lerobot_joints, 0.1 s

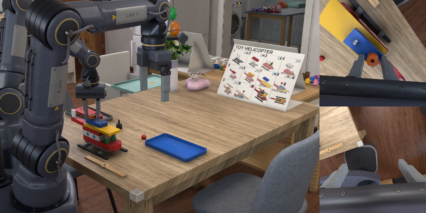R joints -24 5 -6 90 -19 91 19, 385 -203 357, 0 0 -100, 0 -100 0, 110. L joints -3 16 -15 114 -21 48 -121, 386 299 132, 0 0 -100, -83 55 0, 36. Torso joints 465. Base. Camera -161 -1186 693, 47 82 -32, 87 -50 0
{"right_j1.pos": -23.9, "right_j2.pos": 5.4, "right_j3.pos": -5.7, "right_j4.pos": 90.4, "right_j5.pos": -18.5, "right_j6.pos": 90.7, "right_j7.pos": 19.0, "right_grip.pos": 100, "left_j1.pos": -3.0, "left_j2.pos": 15.8, "left_j3.pos": -15.2, "left_j4.pos": 114.3, "left_j5.pos": -20.9, "left_j6.pos": 48.3, "left_j7.pos": -121.3, "left_grip.pos": 33, "t1.pos": 465.1, "forward.pos": 0.0, "left.pos": 0.0, "turn_left.pos": 0.0}

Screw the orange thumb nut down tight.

{"right_j1.pos": -23.9, "right_j2.pos": 5.4, "right_j3.pos": -5.7, "right_j4.pos": 90.4, "right_j5.pos": -18.5, "right_j6.pos": 90.7, "right_j7.pos": 19.0, "right_grip.pos": 100, "left_j1.pos": -7.1, "left_j2.pos": 16.2, "left_j3.pos": -19.9, "left_j4.pos": 114.2, "left_j5.pos": -19.1, "left_j6.pos": 47.9, "left_j7.pos": -93.3, "left_grip.pos": 33, "t1.pos": 465.1, "forward.pos": 0.0, "left.pos": -0.1, "turn_left.pos": 0.0}
